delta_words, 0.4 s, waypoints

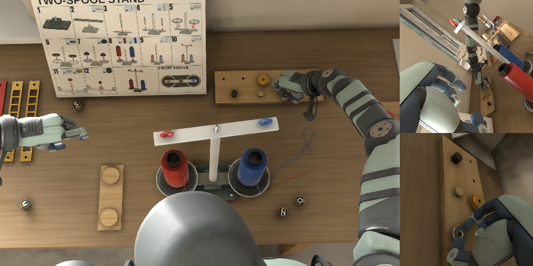R 225 1155 536, 0 100 0, -78 0 63, 8, tips 15 24 91, 15 52 92, 6 37 55, -8 34 49. L -258 863 299, 41 91 10, -88 42 -21, 23, tips 14 -14 91, 14 -64 91, 5 -36 62, -8 -34 55. Base. Camera 1935, -1 94 35, 100 1 0

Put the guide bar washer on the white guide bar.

R left 13 up 43 near 11 tipaway 0 close 3t499501499i500496499m500501502r500500502 L right 0 tipaway 0 open 1t500500500i500500500m500500500r500500500 B500500500
